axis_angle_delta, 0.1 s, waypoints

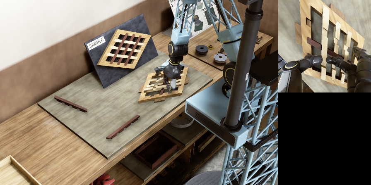R 506 21 53, 20 2 -98, 90 -40 17, 8, tips 0 -18 158, 30 95 176, 0 14 160, -30 94 177. Camera -730 1254 1450, 59 -49 -64, -64 -77 0

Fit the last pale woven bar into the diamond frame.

position: 0.1 -0.1 -0.5; rotation: -0.73 -0.34 -0.60 0.8; gripper: 0.0; thumb: 0.0 0.6 -0.3; middle: 0.0 -1.0 -0.5; ring: 0.0 0.0 0.0
